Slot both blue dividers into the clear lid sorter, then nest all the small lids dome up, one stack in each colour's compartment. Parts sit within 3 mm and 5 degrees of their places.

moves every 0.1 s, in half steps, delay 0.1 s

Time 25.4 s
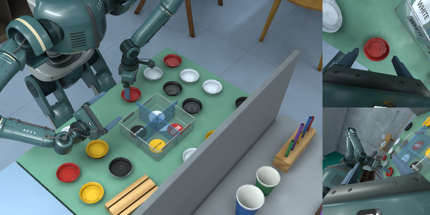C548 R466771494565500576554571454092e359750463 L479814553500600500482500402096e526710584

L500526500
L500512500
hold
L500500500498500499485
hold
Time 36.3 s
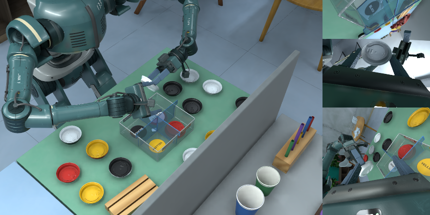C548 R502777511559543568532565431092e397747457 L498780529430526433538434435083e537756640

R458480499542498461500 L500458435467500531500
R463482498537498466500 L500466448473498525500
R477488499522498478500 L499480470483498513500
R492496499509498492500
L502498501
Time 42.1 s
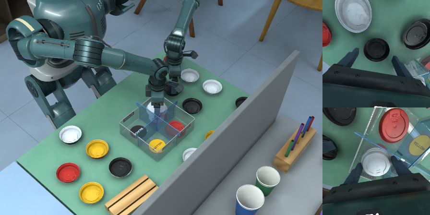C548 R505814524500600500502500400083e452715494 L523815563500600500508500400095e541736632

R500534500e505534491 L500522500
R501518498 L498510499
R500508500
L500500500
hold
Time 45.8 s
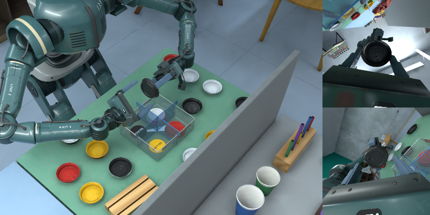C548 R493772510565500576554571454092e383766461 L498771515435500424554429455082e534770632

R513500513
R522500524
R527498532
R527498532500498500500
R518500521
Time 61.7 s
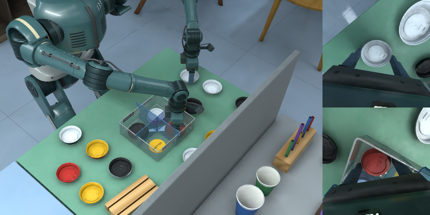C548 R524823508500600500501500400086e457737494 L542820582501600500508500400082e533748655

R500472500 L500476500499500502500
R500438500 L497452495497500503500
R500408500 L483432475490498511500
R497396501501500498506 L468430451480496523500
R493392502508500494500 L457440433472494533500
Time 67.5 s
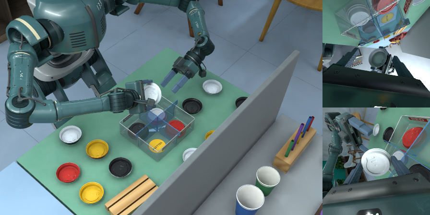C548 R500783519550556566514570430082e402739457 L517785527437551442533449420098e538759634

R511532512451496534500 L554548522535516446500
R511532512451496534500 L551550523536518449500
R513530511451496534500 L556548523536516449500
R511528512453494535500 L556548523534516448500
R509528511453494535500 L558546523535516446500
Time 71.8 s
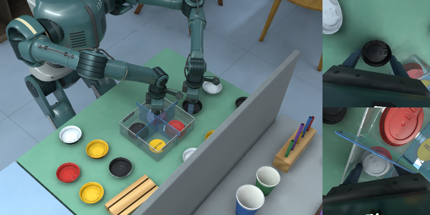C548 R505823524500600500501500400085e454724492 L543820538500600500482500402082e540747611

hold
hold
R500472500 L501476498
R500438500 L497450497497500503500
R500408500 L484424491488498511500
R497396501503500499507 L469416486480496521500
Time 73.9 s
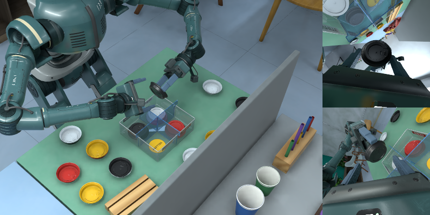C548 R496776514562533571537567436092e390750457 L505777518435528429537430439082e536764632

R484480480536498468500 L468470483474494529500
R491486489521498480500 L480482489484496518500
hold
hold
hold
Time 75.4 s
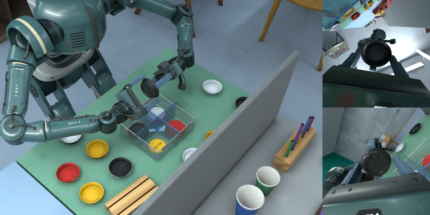C548 R499772517565500576554571454091e390768461 L498771515435500424554429454082e531776631

R502500501500500500500
hold
hold
R500500500
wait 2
L500500500500500500512
hold
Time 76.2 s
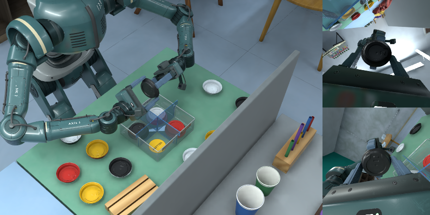C548 R499772517564500577554571454082e390768461 L499771515435500424554429454082e531776632

hold
hold
R494504494496500505500 L510502514
R482512479487500513500 L532504536503500497500
R477522475473500523500 L557516557515500488504
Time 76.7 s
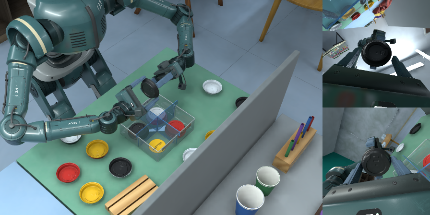C548 R499772516564502577553571454082e390767461 L499771515435500424554429454094e531776632

R483532482464502532500 L577534566529500476500
R491536489458502539500 L586550566541502465500
R493538489455502540500e530396485 L587556562547502461500
R491536489455502540500 L586556560550500457500
R489536488457504541500 L586556560550500457500
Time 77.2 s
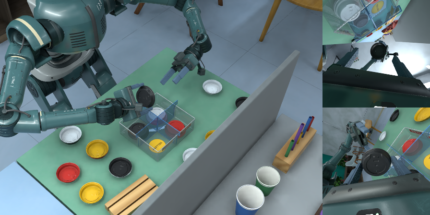C548 R495780512559542569534565432082e390747456 L518780531439534429538434435098e534762644

R489536488456504542500 L587556560548500457500e513450500
R490534486455502542500 L587554560548500457500e511460493
R488530485455502540500 L587550562550500457500e509472486
R486528485455504540500 L587550562550500457500e509478480
R486530485455504540500 L589550563550500457500e509480478
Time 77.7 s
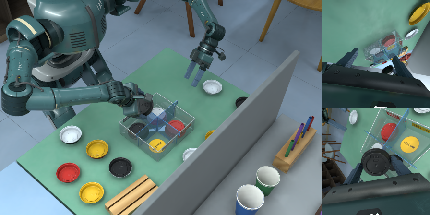C548 R492789509537582543513541410082e404724459 L540794548462581455517458411098e537751643

R486528485457502541500 L589548563547502459500e510480476
R487526487458502539500 L583542561545502460500e508486475
R487522487461502536500 L575536554542500463500
R490514492470502526500 L553526538530500474500
R495508496 L526514517515500488500
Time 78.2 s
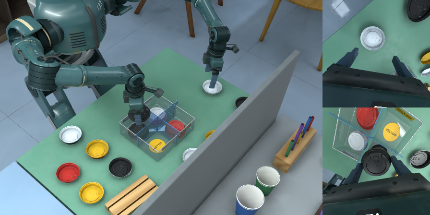C548 R488796504505600506502506400082e424711470 L563805564495600494509494401098e539747638

R498502499497500503500
hold
L498500499
hold
L498500499500500500497
R499500504 L498504499
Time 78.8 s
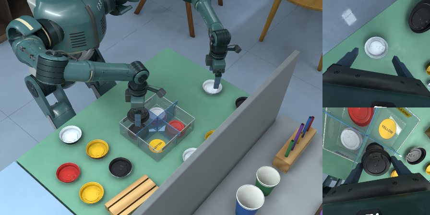C548 R487798504500600499501499400082e428710473 L566807566500600500509500400098e540747636

R499502508 L500508500
R499510508 L500510500
R499522504 L500510500
R498544499 L498510499
R501562498 L500514500
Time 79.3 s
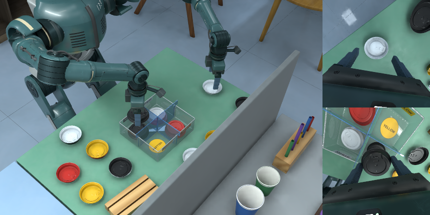C548 R487800505500600500501500400082e429711473 L566809566500600500509500400095e540748636

R502576501 L500530500
R500578500 L499544502
R500568500 L500544500
R501554498 L498536499
R500534500 L498522499
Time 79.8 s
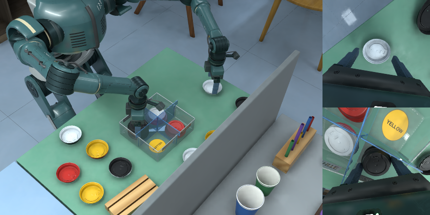C548 R487818505499600500501500400082e434721473 L566817566500600500509500400095e539751635

R500520500 L500510500
hold
L500500500
R499502497500500500503 L500500500500500500486
hold
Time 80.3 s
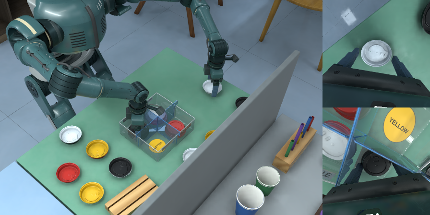C548 R487822505500600500501500400082e436724473 L566820566500600500508500400095e539752635

hold
hold
L500500500500500500497
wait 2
R500472500 L500476500
R500440500 L495452496497500501500
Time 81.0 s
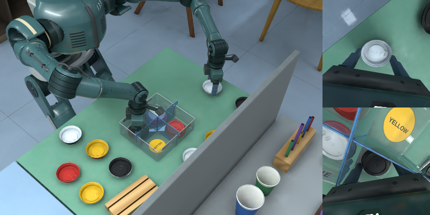C548 R487823505500600500501500400085e435724473 L566820566500600500509500400082e539752635

R500408500 L475432479488498511500
R499396502502500501506 L451430463480496523500
R501396503510502495500 L432440450472494533500
R504408506519502487500 L424454443467494537500
R506436506533504477500 L419462440466494539500
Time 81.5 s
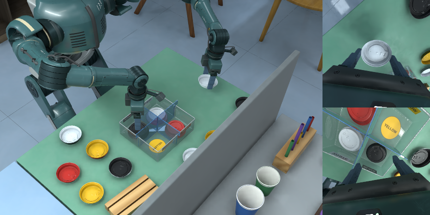C548 R487801505502600503501503400091e428713471 L557805559487598487512488401082e539749637

R508460509544504470500 L419460440466494539500
R510476508549506466500 L420460438466492539500
R510476509549506466500 L421458438463492541500e496516507
R510474509549506466500 L423458441463494541500
R510472509549504466500 L424456443466494539500
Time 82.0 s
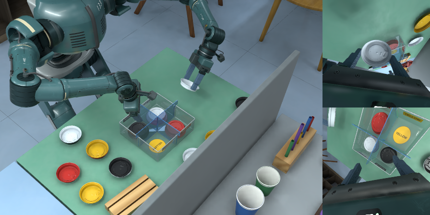C548 R489789508527589537502538408091e407722460 L536794543457579457526465410082e538753639

R508472507549506466500 L422456443466494539500
R509472505549506466500 L423454441466492539500
R509470505549506466500 L424454443464492539500
R507468504549506466500 L426452444464492539500
R505468504549506466500 L428452445464494539500
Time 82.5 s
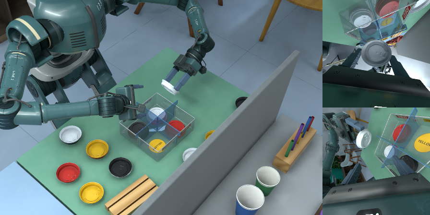C548 R492781510552552567515572432091e391741456 L516782528438543434546451426082e536761638

R506468502547506465500 L431454448467494537500e483556473
R504468499545504466500 L439460455470494532500e482554473
R503472499539504471500 L455468464477494526500e480548477
R502482501525502481500 L473482480486498516500
hold
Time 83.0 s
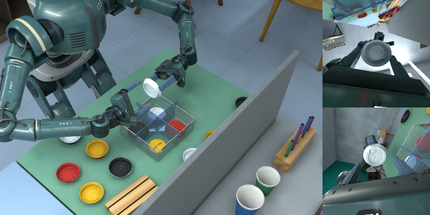C548 R493773510564506577535586464091e384762459 L500772516435503424565450443082e532775632

L500500500
hold
hold
hold
R508502513
R519502525
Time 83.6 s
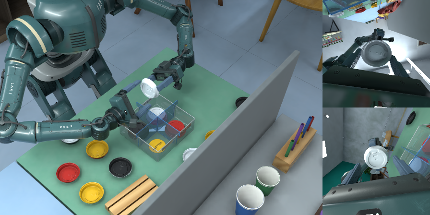C548 R493772510565500576538586467091e384764460 L498771515435500424566450444082e531777631

R527502534
R525500532499500502500
R518500521
R508500509e511494497
hold
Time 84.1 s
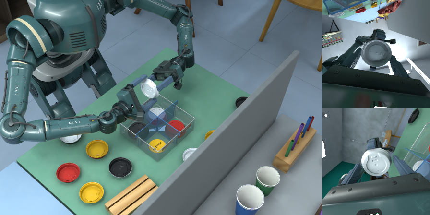C548 R499772517564501577538587467091e390765460 L498771515435500424566450444082e531777631

hold
hold
R500500500500500500490
hold
hold
R500500500500500500497
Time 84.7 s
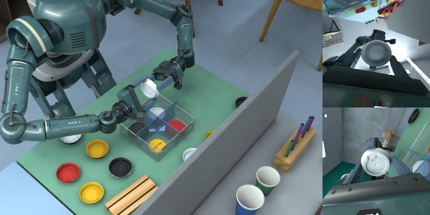C548 R499772517564501576538587467083e390765460 L498771515435500424566450444082e531777631

hold
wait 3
L500500500500500500512
hold
hold
hold
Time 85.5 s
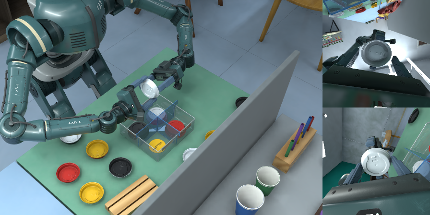C548 R499772517564501576538587467083e390765460 L498771515435500424566450444094e531777631

R497504495494500504500 L511500512501500498500
R489512488484498511500 L532504532503500497500
R490522492470496520500 L557514544510500489504
R502530507461494527500 L581530542520500473500
R513536517453494533500 L594540533530500459500
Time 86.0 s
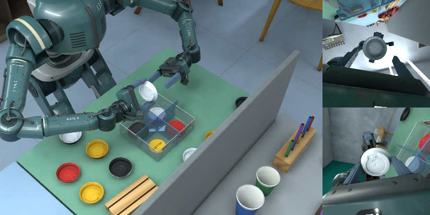C548 R497775516562518576530584456083e390758458 L507773521435507424563449441098e532774636

R515538518451494534500 L597546524535500452500
R514536515451494534500 L595548519537502451500
R514534515451496534500 L595548519537502451500
R514532515451496534500e592378539 L595546519537500453500
R512532515451496534500 L597546519537500451500
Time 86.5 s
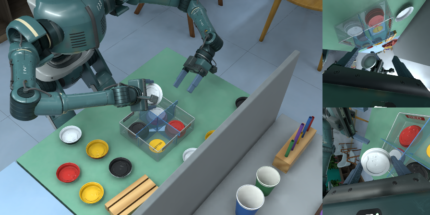C548 R501785520546565561510564424083e407732458 L532785527448555435540449424098e537760636

R511530512451494534500 L597544519537500451500
R509530511451494532500 L599544520537500451500e511462461
R508528513451496532500 L598542522535502451500e509466459
R510528514451496534500 L600540522535502451500e507468458
R510524514455496534500 L600540522535500452500
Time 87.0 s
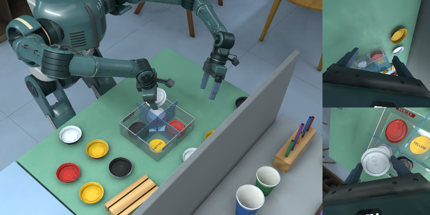C548 R503793523519595526501526403083e432707476 L557796533480589459520463409098e541750626

R508520513459494529500 L601536521537500453500
R505516510470496522500 L600536522537502451500
R501508504484498510500 L599534520535502451500
R500502500 L592532520534502454500
L583526517531502458500
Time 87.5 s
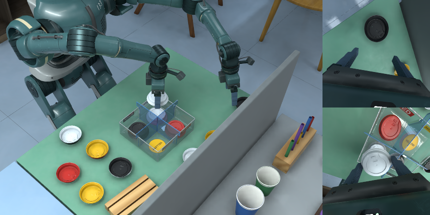C548 R505797525500600500501500400083e448704496 L584805539521597491509489401098e541746614

L559518513521500469500
L528510505509500484500
hold
hold
hold
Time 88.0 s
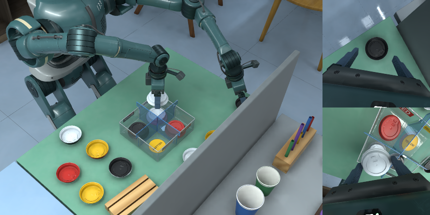C548 R505797525500600500501500400083e448704496 L594808542538593503508500400098e540746606

hold
L498502499
L498504499
hold
hold
hold
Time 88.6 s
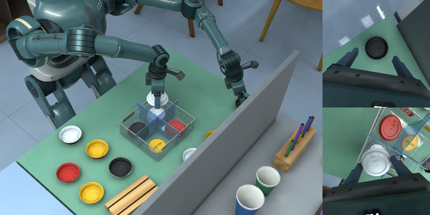C548 R505797525500600500501500400083e447704496 L594809542538593503508500400098e540746606

R501510498 L503504499500500500497
R499522496499500502500 L504508499
R499544496 L507514498
R501560498 L509516499
R500574500e520550492 L513528500
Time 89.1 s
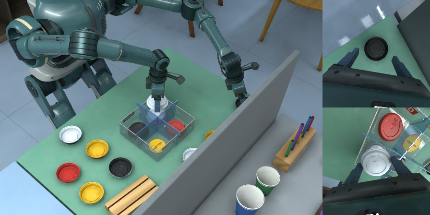C548 R505804524499600500501500400083e449706496 L595811541538593503508500400095e540747605

R500574500e519558487 L516538501
R500568500e513556485 L516542501
R501554498e508548488 L513534500
R501534498e503532491 L508520501
R500518500 L504508499
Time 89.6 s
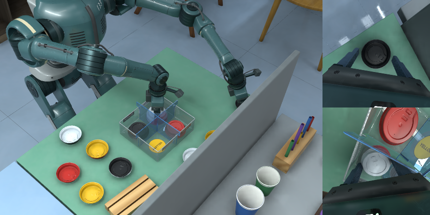C548 R505820524499600500501500400083e453720493 L598819542537593503508500400095e538751601

R500506500
hold
hold
R500500500500500500503 L500500500500500500486
hold
hold
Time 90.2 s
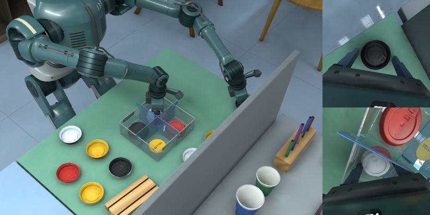C548 R505822524499600500501500400083e454722493 L599820541538593503508500400095e538752601

hold
L500500500500500500497
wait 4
L502498501
hold
hold
hold
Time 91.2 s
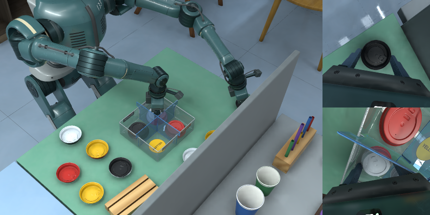C548 R505822524499600500502500400086e454722493 L599820541538593503508500400082e538752601

R500470500 L498474499
R500438500 L492450497497500501500
R500408500 L468430489490498511500
R498400499503500499506 L435434481480496523500
R499400497511502493500 L409442470472494533500
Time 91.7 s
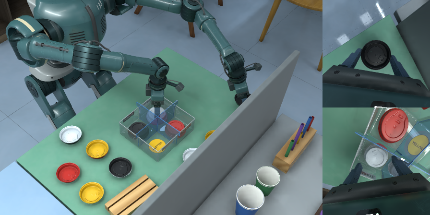C548 R505808524500600500501500400086e451716492 L594809540533594499509496401082e539748604

R497412491521504486500 L393454467467492537500
R495438484535504476500 L388462463465492541500
R494462479544504468500 L386464462465494541500
R495476477547506467500 L387462460465494541500
R495476477549506468500 L386460462463492541500
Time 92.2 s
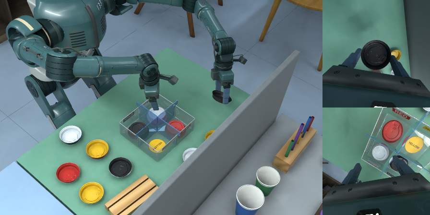C548 R504791521519595526501527404092e434710476 L567798531502596471520471406082e541746617

R493474477549504466500 L386458462463492542500
R493474477549504466500 L386456462465494543500
R491472476549506466500 L386456462465494541500
R491470476549506466500 L388454463463492541500
R492470474549506466500 L390454464463492541500e493526527
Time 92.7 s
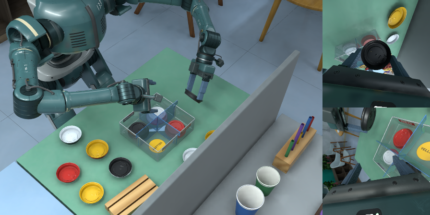C548 R502783515546565561510564424092e410730459 L538786521473577442539454421082e540751626

R492470474549506466500 L394452465463494541500e493524521
R490468472549506466500 L394452465465494541500e492532512
R489466471547504465500 L397452468466494539500e490538505
R488468473544504468500 L414460474470496532500
R491472476539504473500 L435468481477496524500
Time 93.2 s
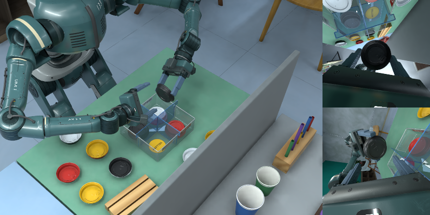C548 R499775508563518576530584456092e392756458 L510774512456542421561449439082e538759630

R494484485525502483500 L466484489487498513500
hold
R502498501 L500500500
R501500503500500500500
R501500503
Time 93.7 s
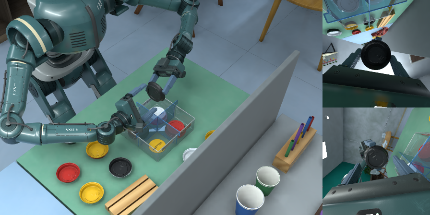C548 R499772505565500576538587468092e388765460 L504771510454532417566450444082e537763630

R510500514
R521500526
R527502534497500501500
R525500532e530494499
R518500521499498502500
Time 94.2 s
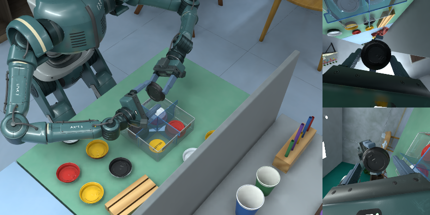C548 R503772511565501576538587467092e392766460 L504771510454533417566450444082e537763630

R510500509
R501500503500500500500
R500500500
hold
R500500500500500500490
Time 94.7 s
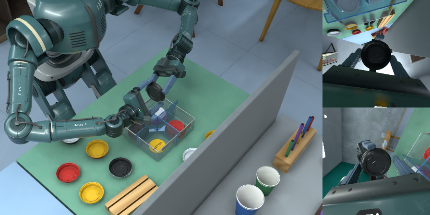C548 R504772513564501577538587467092e395765460 L504771510454533417566450444082e537763630

hold
hold
R501500498500500500497
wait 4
L499500502499500502512
hold
